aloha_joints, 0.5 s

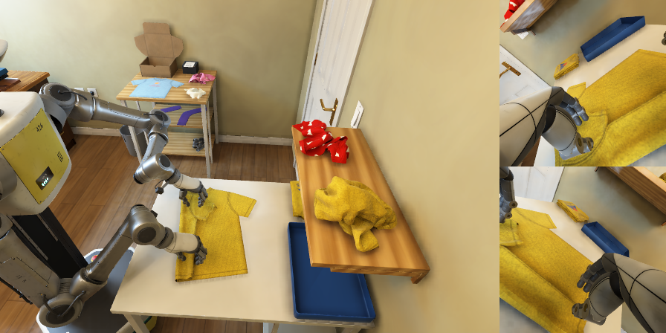R joints 13 13 -23 123 2 -95 26, 553 -181 847, 0 -1 -100, 100 7 0, 30, tips 15 27 134, 24 74 136, 7 74 135, -11 75 132. L joints 49 37 -76 122 18 -94 94, 549 60 849, 0 0 -100, -100 -6 0, 31, tips 15 -27 134, 25 -74 135, 6 -75 135, -11 -75 131. Torso joints 732. Base. Camera 683 -688 1697, 9 75 -65, 100 -9 4
[0.857, 0.640, -1.324, 2.137, 0.314, -1.646, 1.646, 0.30, 0.015, -0.027, 0.134, 0.025, -0.074, 0.135, 0.006, -0.075, 0.135, -0.011, -0.075, 0.131, 0.220, 0.233, -0.402, 2.146, 0.033, -1.650, 0.456, 0.29, 0.015, 0.027, 0.134, 0.024, 0.074, 0.136, 0.007, 0.074, 0.135, -0.011, 0.075, 0.132, 0.732, 0.000, 0.000, 0.000]

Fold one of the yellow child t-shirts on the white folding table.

[0.945, 0.656, -1.251, 1.917, 0.434, -1.468, 1.518, 0.31, 0.014, -0.026, 0.134, 0.025, -0.075, 0.135, 0.006, -0.075, 0.135, -0.011, -0.075, 0.131, 0.368, 0.246, -0.337, 1.964, 0.113, -1.600, 0.434, 0.31, 0.014, 0.027, 0.134, 0.024, 0.074, 0.136, 0.006, 0.074, 0.135, -0.011, 0.075, 0.132, 0.731, 0.000, 0.000, 0.000]
